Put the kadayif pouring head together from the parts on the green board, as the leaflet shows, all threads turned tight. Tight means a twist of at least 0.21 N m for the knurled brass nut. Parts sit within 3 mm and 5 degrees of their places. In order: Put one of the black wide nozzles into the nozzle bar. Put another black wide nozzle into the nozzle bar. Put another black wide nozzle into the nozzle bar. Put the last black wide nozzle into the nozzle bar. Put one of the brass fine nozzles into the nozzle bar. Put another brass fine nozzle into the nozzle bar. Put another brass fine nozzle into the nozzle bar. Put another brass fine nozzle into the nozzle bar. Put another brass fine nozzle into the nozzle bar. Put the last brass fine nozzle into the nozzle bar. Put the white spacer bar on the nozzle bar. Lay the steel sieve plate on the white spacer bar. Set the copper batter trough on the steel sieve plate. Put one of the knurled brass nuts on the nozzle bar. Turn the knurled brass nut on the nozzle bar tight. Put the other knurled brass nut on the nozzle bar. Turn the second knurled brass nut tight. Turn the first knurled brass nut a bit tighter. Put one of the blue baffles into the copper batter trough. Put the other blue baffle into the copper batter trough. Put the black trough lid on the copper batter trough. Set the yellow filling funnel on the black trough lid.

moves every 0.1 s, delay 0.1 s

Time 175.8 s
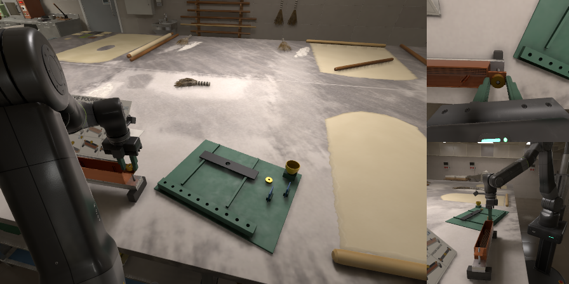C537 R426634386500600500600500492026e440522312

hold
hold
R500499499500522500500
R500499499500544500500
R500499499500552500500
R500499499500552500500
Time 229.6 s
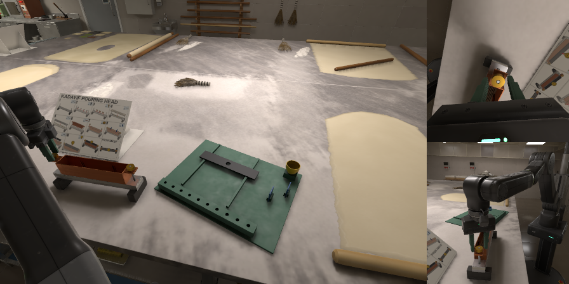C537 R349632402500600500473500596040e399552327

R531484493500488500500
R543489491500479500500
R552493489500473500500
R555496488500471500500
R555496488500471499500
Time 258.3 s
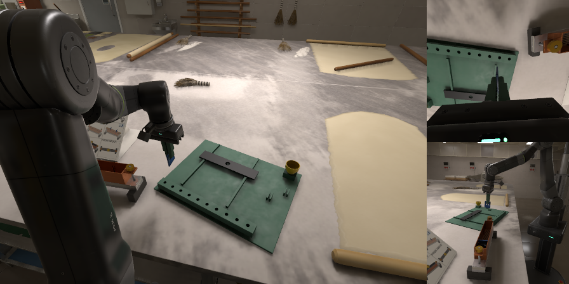C537 R461620388503600507405501531003e454516303

R445496501501496501500
R445497501502496500500
R445498502502497500500
R444500501501497500500
R445502501501497500500
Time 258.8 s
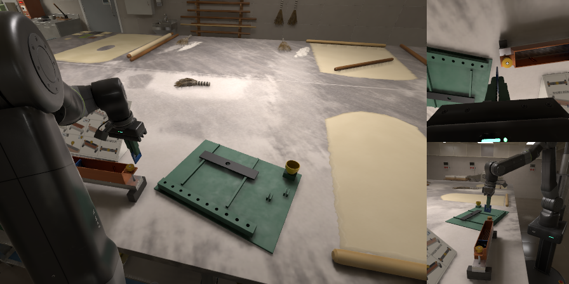C537 R431618389503599510403501525003e444517303

R448505501501497501500
R454509501501497501500
R468512501
R482512500501499500500
R494508499
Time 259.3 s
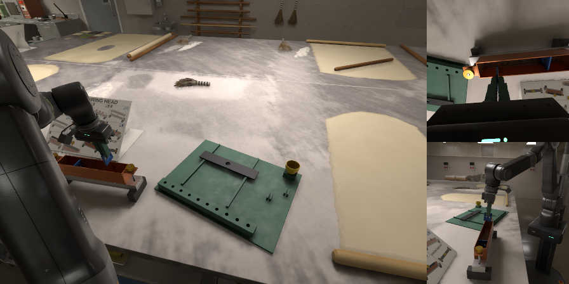C537 R406622390503599511402501520003e433521307

R499502499500499501500
hold
hold
hold
hold
R502499498
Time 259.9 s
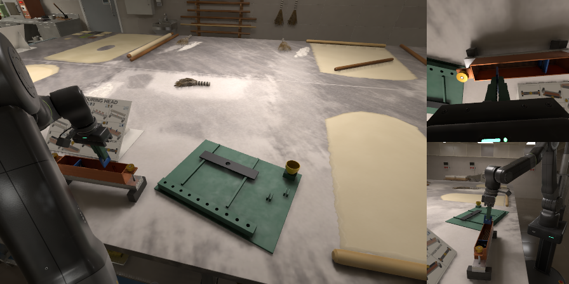C537 R404625391502599511402500519003e432522308

hold
R502498498
hold
hold
hold
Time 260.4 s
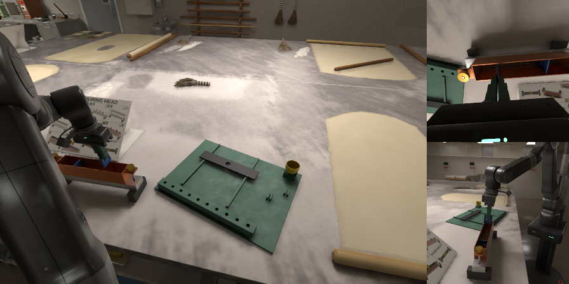C537 R404624390502599511402500519003e432522308

R499501499
R498503499
R498504499
R499504499
R500504499
R500504498
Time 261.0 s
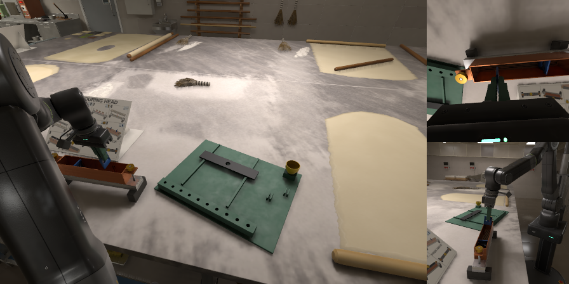C537 R404626390502599511402500519003e431522309

R500503497
R500503497
R501504498
R501504499498500500500
R501503500495500501500
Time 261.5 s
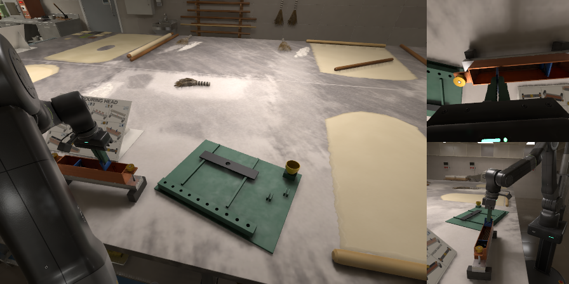C537 R403629390502599512402500519003e431523309

R501504501494500501500
R501504501494500501500
R501504501495500501500
R501504500496500501500
R501504500
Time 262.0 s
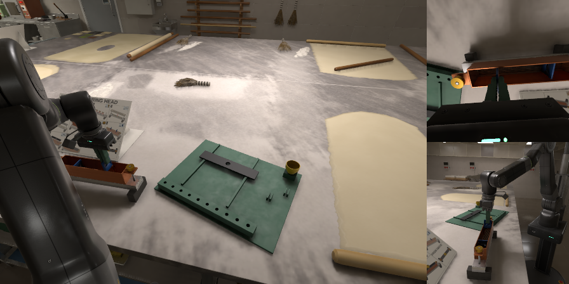C537 R404631391501600502402500519003e430526314

R500499499501500500500
hold
hold
hold
hold
hold
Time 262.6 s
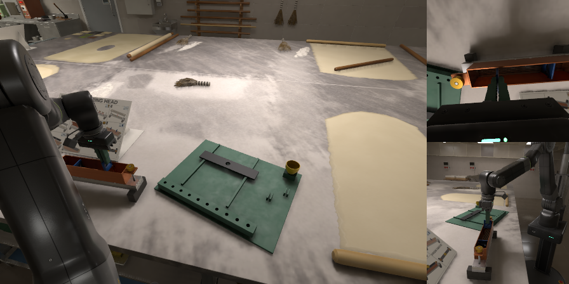C537 R404631391500600501402500519003e430526315

R501494499499500500500
R501489499
R501487499
R500488499501500500500
R500491498507500499500
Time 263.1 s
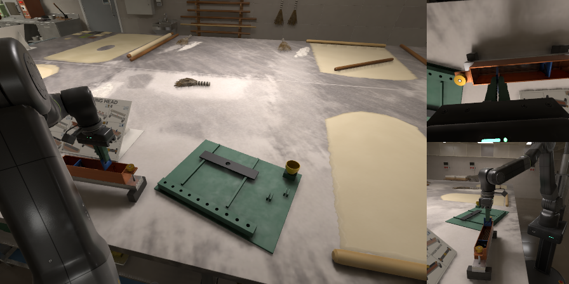C537 R404627391500600500402500519003e430525314

R500494497511500498500
R500496496508500499500
hold
R500500500501500500500
hold
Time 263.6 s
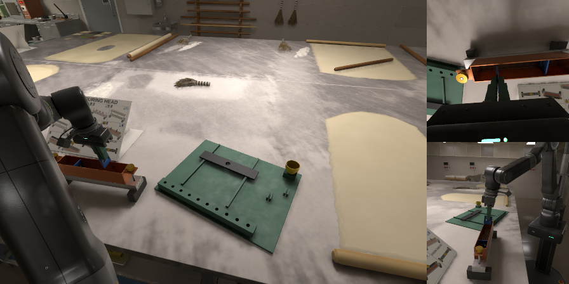C537 R404625390502599511402500519003e432522308

hold
hold
R501500498
R501501497
R501503498
R500504498
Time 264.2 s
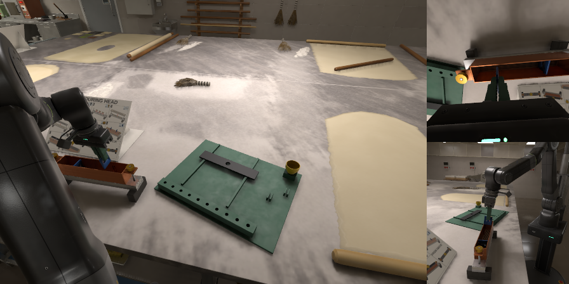C537 R404626390502599511402500519003e432522308

R500504498
R500503497
R500503497
R500503498
R500504499497500500500
